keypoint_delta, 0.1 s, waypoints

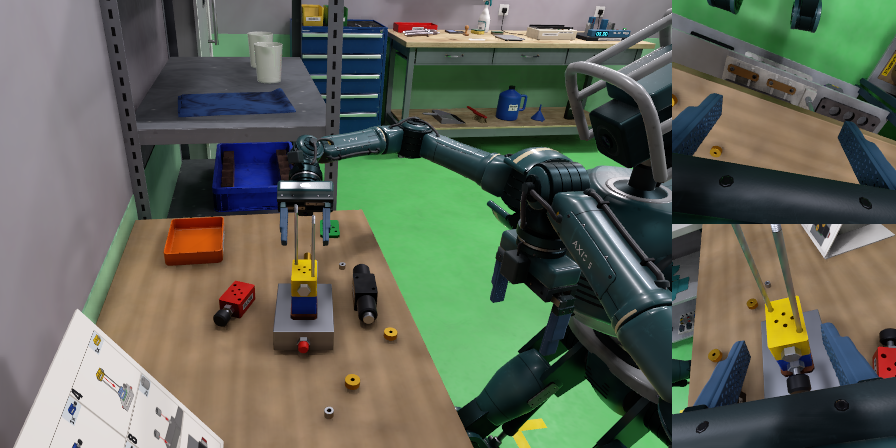R -44 484 832, 4 50 -86, -100 1 -4, 68. L 284 459 575, 0 100 0, 30 0 -95, 110. Base. Camera 646, 2 48 88, 100 -3 0

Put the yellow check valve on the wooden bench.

R502505495492500499501500501 L499500500 B499500500
